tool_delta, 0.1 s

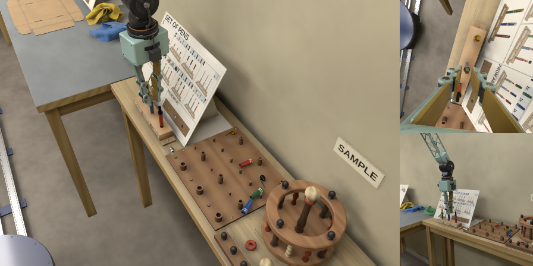R -163 758 926, 0 100 0, 77 0 64, 24. Camera 869, 0 71 71, 100 0 0

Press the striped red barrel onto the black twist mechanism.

R488501479499501495500
